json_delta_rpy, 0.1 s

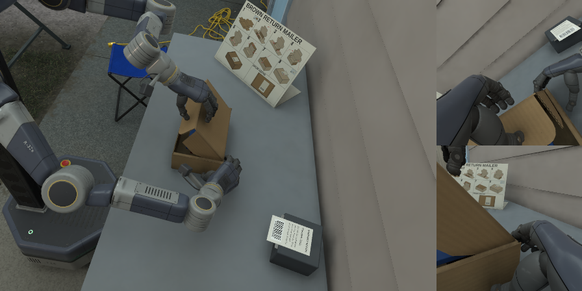R 635 -109 862, -21 66 -72, 72 60 34, 70, tips 15 4 125, 21 89 125, 4 89 125, -12 90 121, -27 92 108. L 554 -45 1000, 23 0 -97, -97 1 -23, 44, tips 15 -16 124, 21 -74 126, 4 -75 125, -12 -75 122, -28 -77 109. Base. Camera 584 -675 1663, 5 63 -77, 98 11 15

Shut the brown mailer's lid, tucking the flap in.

{"right": {"index": {"index_x": -1.6, "index_y": 1.5, "index_z": 0.8}}, "left": {"position": {"x": 0.7, "y": -0.4, "z": -5.3}, "rotation": {"roll": -0.1, "pitch": 1.1, "yaw": -0.1}, "grip": 0.41}}
